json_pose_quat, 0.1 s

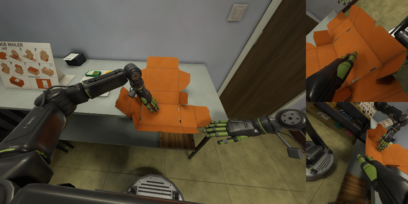R 333 -313 853, 1 -1 -100, 15 99 -1, 30, tips 56 104 74, 27 143 97, 4 153 102, -18 144 97, -40 124 84. L 485 120 856, -3 41 -91, -8 91 41, 30, tips 55 -104 74, 27 -143 97, 4 -153 102, -18 -145 97, -40 -121 88. Base. Head 6 49. Camera 98 6 1350, 66 7 -75, 10 -99 0
{"right": {"position": [0.333, -0.313, 0.853], "rotation": [0.003, 0.074, 0.997, -0.006], "gripper": 0.030, "thumb": [0.056, 0.104, 0.074], "index": [0.027, 0.143, 0.097], "middle": [0.004, 0.153, 0.102], "ring": [-0.018, 0.144, 0.097], "little": [-0.040, 0.124, 0.084]}, "left": {"position": [0.485, 0.120, 0.856], "rotation": [0.007, 0.043, -0.977, -0.211], "gripper": 0.030, "thumb": [0.055, -0.104, 0.074], "index": [0.027, -0.143, 0.097], "middle": [0.004, -0.153, 0.102], "ring": [-0.018, -0.145, 0.097], "little": [-0.040, -0.121, 0.088]}, "base": [0.000, 0.000, 0.000], "head": [0.101, 0.849]}

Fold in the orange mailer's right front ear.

{"right": {"position": [0.311, -0.312, 0.846], "rotation": [0.000, 0.075, 0.997, -0.001], "thumb": [0.056, 0.104, 0.075], "index": [0.027, 0.144, 0.096], "middle": [0.005, 0.154, 0.101]}, "left": {"position": [0.484, 0.122, 0.850], "rotation": [0.013, 0.044, -0.972, -0.231], "gripper": 0.027, "index": [0.026, -0.144, 0.096], "middle": [0.003, -0.148, 0.107], "little": [-0.040, -0.123, 0.085]}}
